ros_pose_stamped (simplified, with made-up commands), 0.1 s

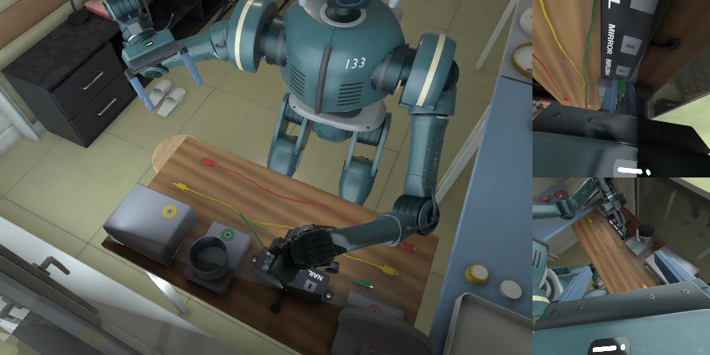R 308 -289 348, 38 66 -64, 87 -50 0, 110. L 496 14 85, -4 -47 -88, 100 -9 0, 16. Base. Camera 797 154 936, -50 -24 -83, -38 92 -3
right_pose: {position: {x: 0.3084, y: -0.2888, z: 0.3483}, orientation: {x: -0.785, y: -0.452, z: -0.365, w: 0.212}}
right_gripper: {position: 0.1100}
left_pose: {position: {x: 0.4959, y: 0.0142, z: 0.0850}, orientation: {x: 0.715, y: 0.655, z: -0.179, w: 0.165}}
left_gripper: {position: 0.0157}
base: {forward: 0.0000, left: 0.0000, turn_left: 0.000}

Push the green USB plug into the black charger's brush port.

right_pose: {position: {x: 0.3085, y: -0.2886, z: 0.3484}, orientation: {x: -0.785, y: -0.453, z: -0.365, w: 0.213}}
left_pose: {position: {x: 0.4959, y: 0.0141, z: 0.0806}, orientation: {x: 0.713, y: 0.659, z: -0.177, w: 0.160}}
left_gripper: {position: 0.0000}
base: {forward: -0.0002, left: -0.0002, turn_left: 0.000}
